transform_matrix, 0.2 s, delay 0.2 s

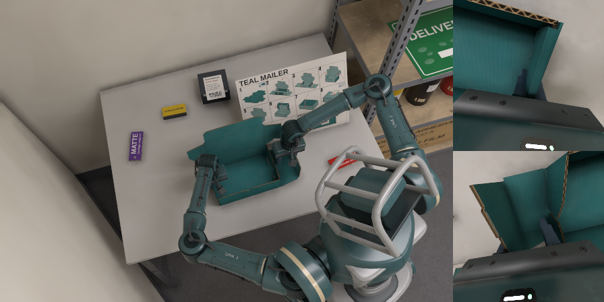R 432 -80 844, 2 6 -100, 35 93 7, 46. L 528 195 815, 1 0 -100, 35 94 0, 10. Base. Camera -62 430 2324, 40 -21 -89, -60 -80 -8
right matrix: -0.936 0.352 0.024 0.432 0.352 0.934 0.061 -0.080 0.000 0.065 -0.998 0.844; gripper: 0.046
left matrix: -0.937 0.350 0.011 0.528 0.350 0.937 -0.003 0.195 -0.011 0.001 -1.000 0.815; gripper: 0.010
base: 0.000 0.000 0.000

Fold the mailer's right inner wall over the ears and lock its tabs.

right matrix: -0.936 0.350 0.033 0.445 0.351 0.933 0.084 -0.050 -0.002 0.090 -0.996 0.875; gripper: 0.044
left matrix: -0.933 0.359 0.002 0.526 0.359 0.933 -0.006 0.192 -0.004 -0.005 -1.000 0.803; gripper: 0.009
base: 0.000 0.000 0.001
